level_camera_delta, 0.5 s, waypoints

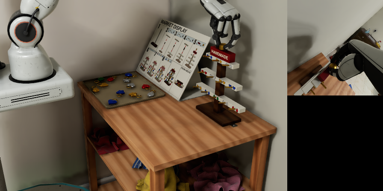R 300 415 1376, 1 100 1, 74 0 -67, 19, tips 21 47 177, 34 87 178, 9 87 178, -15 60 80, -31 60 72. Camera 726, -1 42 91, 100 1 0

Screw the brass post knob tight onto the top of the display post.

R500500498499522500485t504535486i497482493m499484492r500500500l501499500
